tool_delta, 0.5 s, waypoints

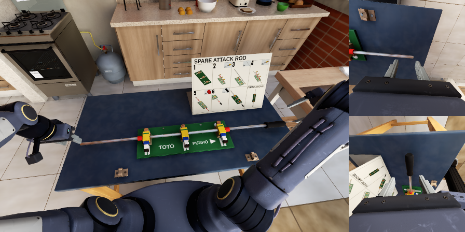R 546 506 396, -44 89 13, 12 21 -97, 65. L -400 497 250, -2 98 21, -99 0 -12, 46. Base. Camera 637, 0 80 60, 100 0 0

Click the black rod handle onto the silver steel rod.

done
